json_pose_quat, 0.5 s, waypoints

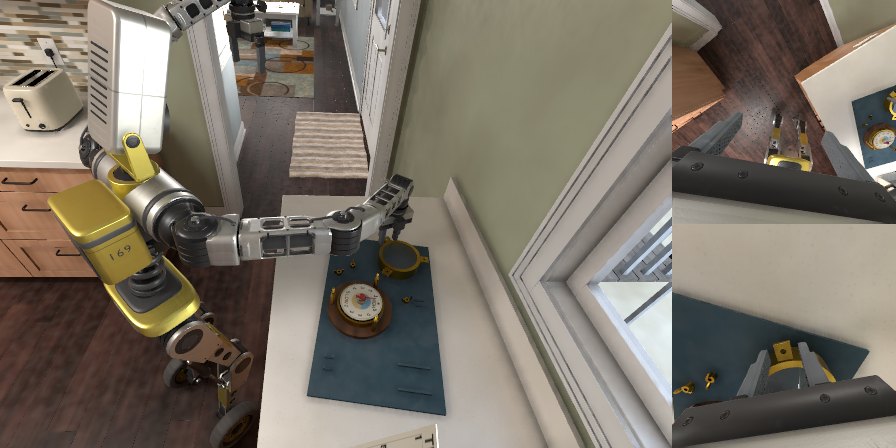R 568 -380 51, 0 0 -100, 91 -42 0, 40. L 487 154 465, 0 0 -100, 0 -100 0, 110. Base. Camera -151 -737 846, 56 45 -69, 67 -74 6
{"right": {"position": [0.568, -0.380, 0.051], "rotation": [0.000, 0.841, 0.540, -0.002], "gripper": 0.040}, "left": {"position": [0.487, 0.154, 0.465], "rotation": [0.000, 1.000, 0.000, 0.001], "gripper": 0.110}, "base": [0.000, 0.000, 0.000]}

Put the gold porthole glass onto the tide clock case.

{"right": {"position": [0.568, -0.381, 0.025], "rotation": [0.001, 0.842, 0.540, -0.001]}}
